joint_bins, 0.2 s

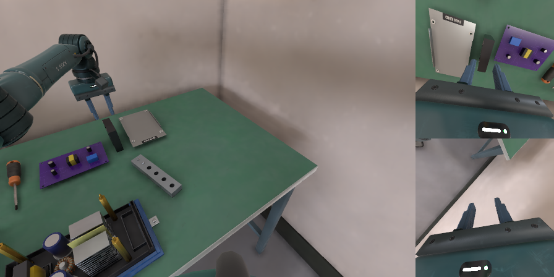R joints 112 106 -78 134 -84 96 -75, 306 -412 1070, 41 -1 -91, 89 22 40, 43. L joints 87 31 -75 28 -104 94 -142, 624 412 940, 1 1 -100, -67 74 0, 39. Torso joints 362. Base. Head 6 41. Camera 113 9 1299, 75 8 -65, 10 -99 0

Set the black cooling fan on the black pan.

128 128 128 128 128 128 128 101 126 129 128 129 129 127 127 90 128 128 128 128 128 128
